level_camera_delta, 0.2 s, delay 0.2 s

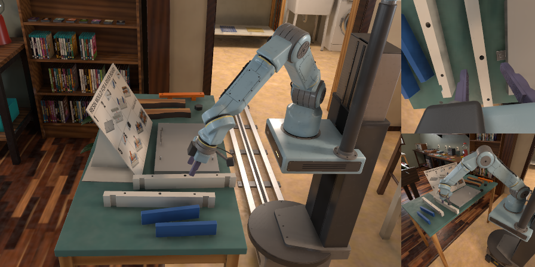R 7 675 945, -36 93 -4, -9 1 100, 54. Base. Camera 1555, 2 49 87, 100 -5 0

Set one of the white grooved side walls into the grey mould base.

R489522505501500500486 B500500500
